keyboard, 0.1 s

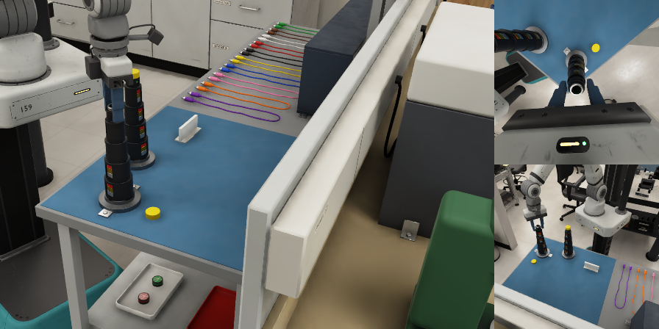R -230 514 1012, 0 100 -1, 49 0 -87, 39. Base. Camera 732, 3 52 85, 100 -6 0

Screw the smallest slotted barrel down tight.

> q12
